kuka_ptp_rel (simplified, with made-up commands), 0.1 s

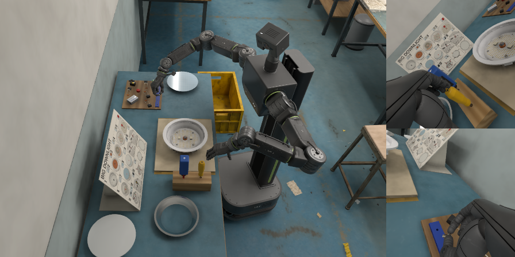R joints 78 66 -99 80 127 -37 -31, 559 -337 45, -7 30 -95, 90 43 7, 0, tips 14 29 90, 15 46 92, 6 37 59, -8 34 53, -18 34 48. L joints 130 94 -115 126 91 -66 9, 418 331 224, 0 0 -100, -91 42 0, 81, tips 13 10 103, 18 -89 104, 3 -90 105, -11 -90 102, -24 -88 86. Torso joints 690. Base. Camera 847 1166 1410, -22 -64 -74, -96 28 5

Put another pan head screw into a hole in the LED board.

R: PTP_REL {A1 2.20, A2 -1.07, A3 -1.45, A4 2.21, A5 -3.13, A6 0.06, A7 2.31}
